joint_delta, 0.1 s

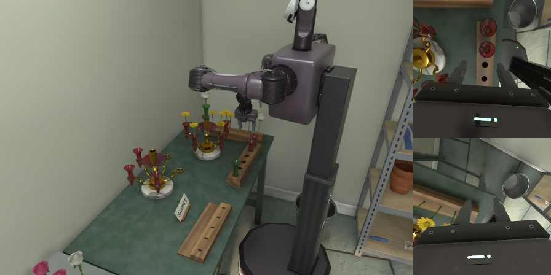R joints 98 84 -121 104 -67 -5 -20, 374 -447 191, 0 0 -100, -78 -62 0, 44. L joints 88 8 -109 110 -58 -11 -75, 317 -89 210, 1 -24 -97, -99 -10 1, 63. Torso joints 850. Base. Camera -299 1187 984, 49 -71 -51, -83 -56 -3

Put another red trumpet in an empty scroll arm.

R500500500500500500501500 L460449474444532469474500 B500500500
